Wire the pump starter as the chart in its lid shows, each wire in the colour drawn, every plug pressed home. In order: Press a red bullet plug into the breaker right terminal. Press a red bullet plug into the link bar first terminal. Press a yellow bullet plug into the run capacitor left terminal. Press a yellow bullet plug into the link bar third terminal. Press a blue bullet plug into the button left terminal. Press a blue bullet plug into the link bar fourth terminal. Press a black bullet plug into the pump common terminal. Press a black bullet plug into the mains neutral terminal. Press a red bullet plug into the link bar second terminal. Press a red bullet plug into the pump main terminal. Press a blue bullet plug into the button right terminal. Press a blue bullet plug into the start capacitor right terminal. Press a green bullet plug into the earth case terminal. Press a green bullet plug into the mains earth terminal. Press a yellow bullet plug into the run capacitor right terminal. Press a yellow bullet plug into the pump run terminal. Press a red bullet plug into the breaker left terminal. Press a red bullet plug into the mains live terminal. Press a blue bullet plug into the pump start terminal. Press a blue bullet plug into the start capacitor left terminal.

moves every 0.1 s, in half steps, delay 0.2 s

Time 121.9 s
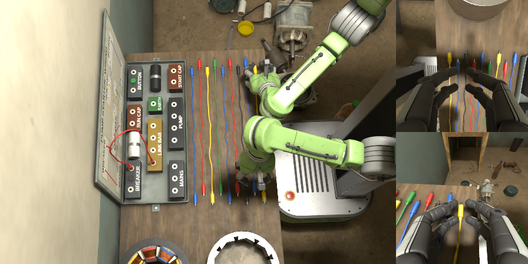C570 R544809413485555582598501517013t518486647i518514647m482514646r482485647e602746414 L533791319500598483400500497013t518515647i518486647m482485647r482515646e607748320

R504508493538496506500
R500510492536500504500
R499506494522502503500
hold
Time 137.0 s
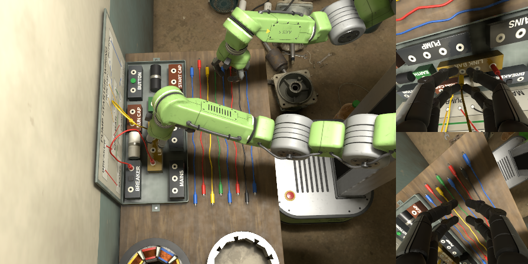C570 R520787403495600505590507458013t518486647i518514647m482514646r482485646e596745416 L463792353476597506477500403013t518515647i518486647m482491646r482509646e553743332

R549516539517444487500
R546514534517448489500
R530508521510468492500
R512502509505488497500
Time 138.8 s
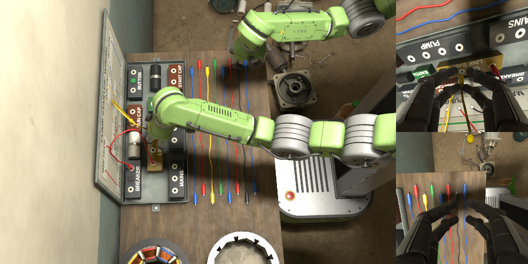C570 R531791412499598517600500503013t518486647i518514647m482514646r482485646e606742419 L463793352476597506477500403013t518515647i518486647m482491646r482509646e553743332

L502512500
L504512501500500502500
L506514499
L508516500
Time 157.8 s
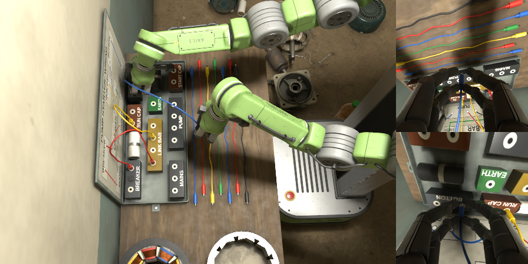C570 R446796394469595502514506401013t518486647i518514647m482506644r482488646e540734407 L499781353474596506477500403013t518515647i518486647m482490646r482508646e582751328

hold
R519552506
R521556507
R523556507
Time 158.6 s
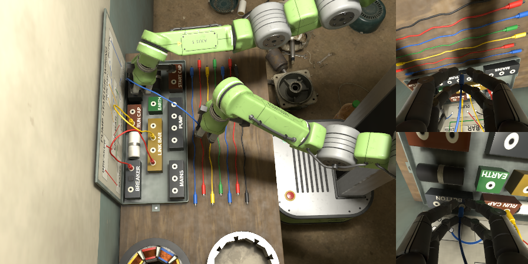C570 R446796394468595502514506401013t518486647i518514647m482505643r482487646e541736407 L499781353474596506477500403013t518515647i518486647m482490646r482508646e582751328

R520562504
R520566504
R514554501
hold
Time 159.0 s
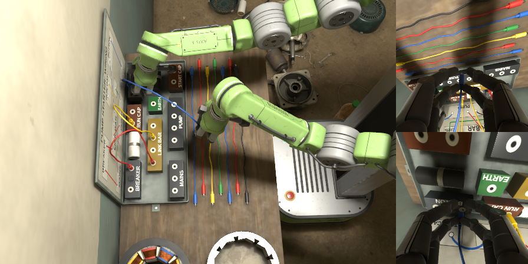C570 R448804395472596502514506401012t518486647i518514646m482504645r482493645e541737407 L498782353475597506477500403013t518515647i518486647m482490646r482508646e582751328

hold
R508508500
hold
hold
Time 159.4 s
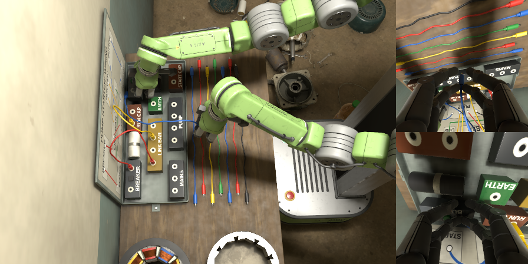C570 R448804395472596502514506401012t518486647i518514646m482504645r482492645e541737407 L498782353475597506477500403013t518515647i518486647m482490646r482508646e582751328

hold
hold
R508482500
R508454500
R502432500
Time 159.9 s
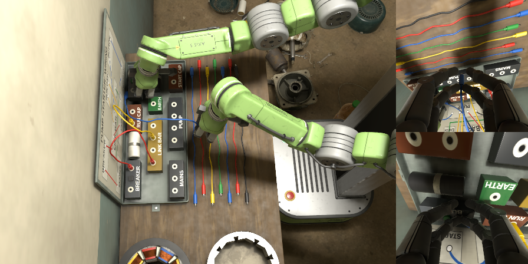C570 R449802395473596502514506401013t518486647i518514647m482504645r482492646e541737407 L498782353475597506477500403013t518515647i518486647m482490646r482508646e582751328

R504434501
R506456501
hold
hold
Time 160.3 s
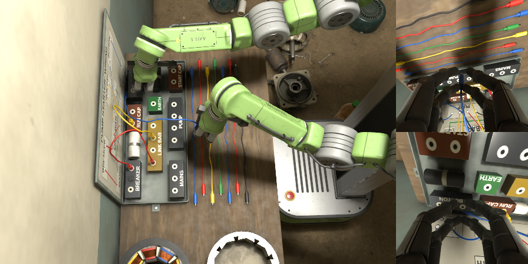C570 R449791395473596502514506401013t518486647i518514647m482504645r482492646e542735407 L498782353475597506477500403013t518515647i518486647m482490646r482508646e582751328

R516480503t500501500i500499500m500501500r500500499
R536462506t500496500i500505500m500515502r500489501
R565462510498500500500t500490500i500510500m500520502r500484501
R589474515496500499500t500489500i500511500m500518501r500485501
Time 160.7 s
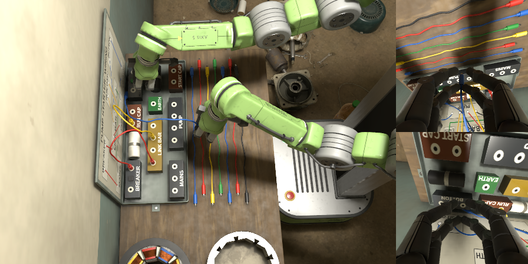C570 R452787396473596502514506401014t518485647i518515647m482508645r482490646e545736408 L498782353475597506477500403013t518515647i518486647m482490646r482508646e582751328

R604484518496500499500
R610488519496500499500
R613490518497500497500
R611490518497500497500
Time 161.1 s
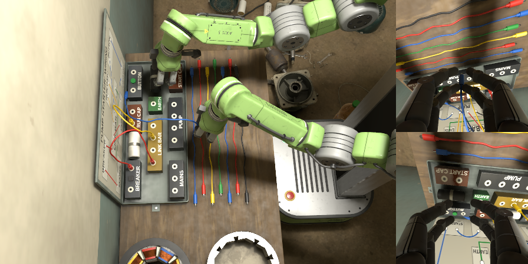C570 R472783399473596499514503401035t518474647i518525647m482525647r482475647e562746411 L498782353475597506477500403013t518515647i518486647m482490646r482508646e582751328

R611490518497500497500
R604490518
R567494512
R526498503
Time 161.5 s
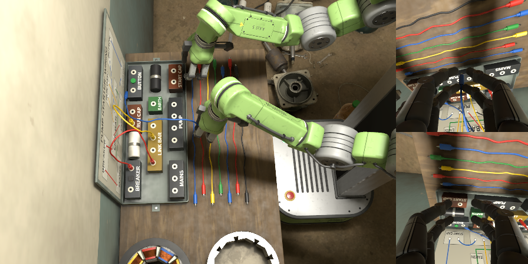C570 R496780403473596497514500401035t518474647i518525647m482526647r482475647e581751415 L498782353475597506477500403013t518515647i518486647m482490646r482508646e582751328

hold
hold
hold
hold
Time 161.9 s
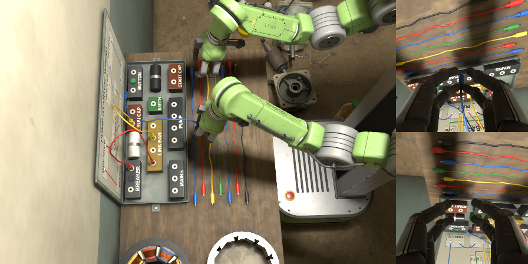C570 R497781403474596497514501401035t518474647i518525647m482526647r482475647e583751415 L498782353475597506477500403013t518515647i518486647m482490646r482508646e582751328

hold
R506500501498500500500
R504500501
hold
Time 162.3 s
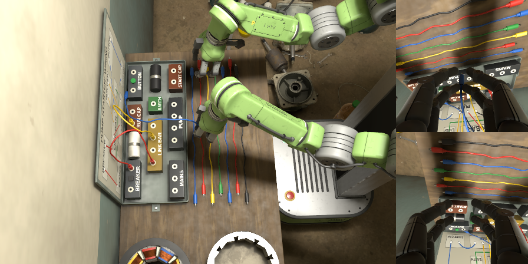C570 R498781403474597496514500401035t518474647i518525647m482526647r482475647e583751415 L498782353475597506477500403013t518515647i518486647m482490646r482508646e582751328

hold
R500498500 L500498500
R498498500 L498498500 B498500500
R494498501 L494498501 B495500500
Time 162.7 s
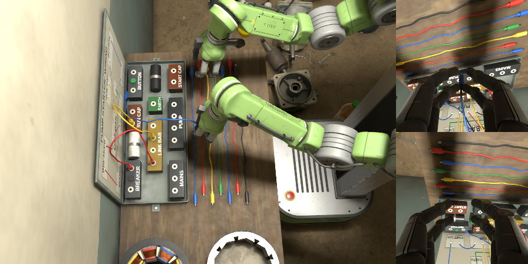C570 R497781403474597496514500401035t518474647i518525647m482526647r482475647e583751415 L498782353475597506477500403013t518515647i518486647m482490646r482508646e582751328

R490498500 L490498500 B493501500
R485498501 L486498499 B491501500
R480498500 L482498500 B489501499
R476498499 L478500499 B487501499
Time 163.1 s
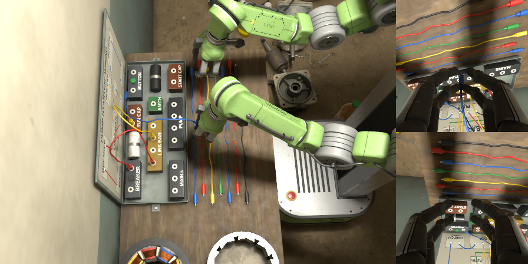C570 R497781403474597496514500401035t518474647i518525647m482526647r482475647e583751415 L498782353475597506477500403013t518515647i518486647m482490646r482508646e582750328

R475498501 L473498500 B486501500
R473498500 L471498500 B485501500
R469498500 L471498500 B484501500
R469498500 L471498500 B484501499
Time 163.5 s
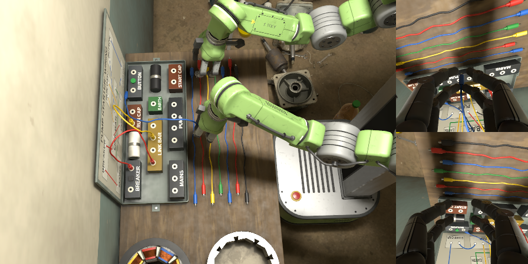C570 R497781403475597496514500401035t518474647i518525647m482526647r482475647e584750414 L498782353475597506476500403013t518515647i518486647m482490646r482508646e583749329

R471498502 L469498500 B484501499
R471498502 L471498502 B485501499
R473500501 L473498502 B485501500
R474498499 L473498501 B486501500
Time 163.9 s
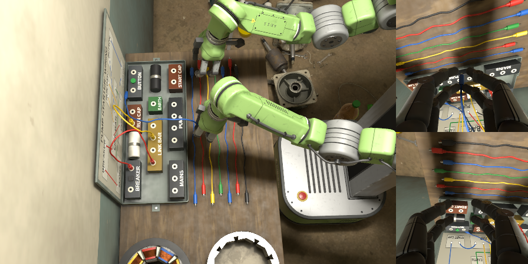C570 R497781404475597496514500401035t518474647i518525647m482526647r482475647e585748414 L498782354475597506476500403013t518515647i518486647m482490646r482508646e584747330

R478498499 L478498499 B487501500
R482496500 L482496500 B490500500
R485498501 L486500499 B492500500
R489500502 L488500499 B494500499
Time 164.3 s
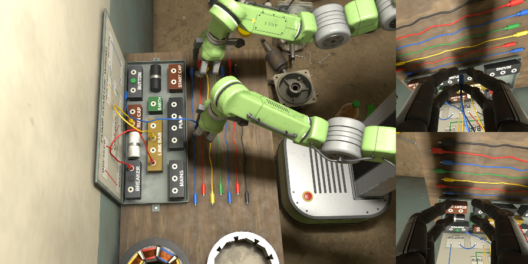C570 R497781403475597496514500401035t518474647i518525647m482526647r482475647e585747413 L498782354475597506476500403013t518515647i518486647m482490646r482508646e585745331

R494500501 L492500500 B495501499
R498498500
hold
hold
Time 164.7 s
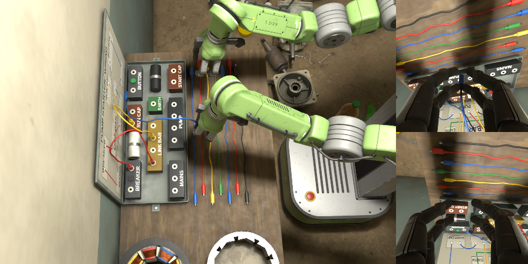C570 R498781404474597496514500401035t518474647i518525647m482526647r482475647e586746413 L498782354475597506476500403013t518515647i518486647m482490646r482508646e585744331

hold
hold
hold
L487462512503506507500
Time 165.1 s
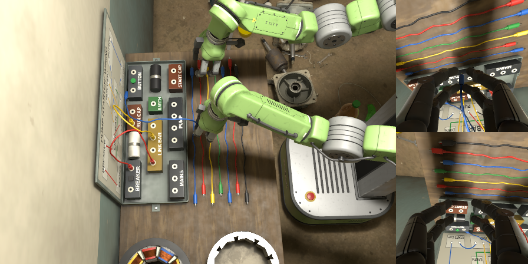C570 R497781404474597496514500401035t518474647i518525647m482526647r482475647e586746413 L498782354475597506476500403013t518515647i518486647m482490646r482508646e585744331

L472426525505510513500
L463406531507512518500
L463410531507512516500
L463412531507512516500
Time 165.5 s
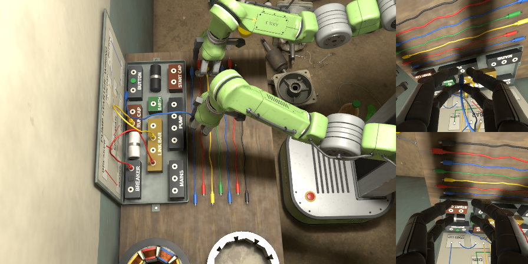C570 R497781404474597496514500401035t518474647i518525647m482526647r482475647e586746413 L493770358468594510471501404013t518515647i518486647m482490646r482508646e582740332

R507500497500498502500 L465414530507512518500
R527512479498488508500 L468416526507514518500
R551524462495478513500 L467420522507514518500
R563532452495474515500 L469422520507514518500
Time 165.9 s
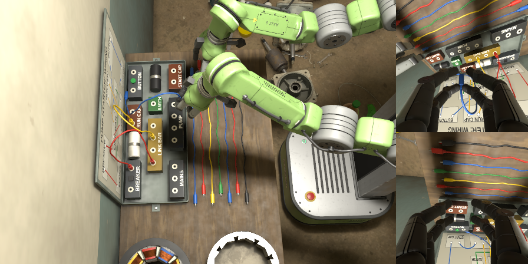C570 R499782402472596495517500401035t518474647i518525647m482526647r482475647e589748413 L484752365459589518462501408013t518515647i518486647m482490646r482508646e576733334

R564532450494472517500 L471424521507512516500
R562534449494472517500 L476430516505510513500
R559534451492472517500 L484438509504506509500
R559534451492472517500 L495446503503504507500
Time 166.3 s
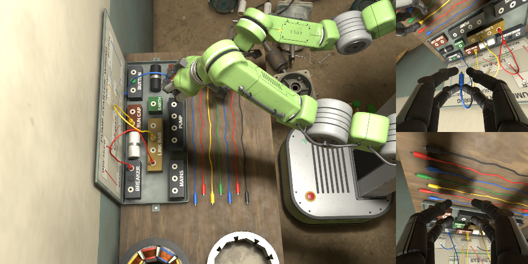C570 R513789390462591484538499408035t518474647i518525647m482526647r482475647e607757414 L477735369451583526453500412013t518515647i518486647m482490646r482508646e570726336

R556530455493474515500 L504452499
R539518471496482509500 L509454496
R517506489 L509452496
L507454497
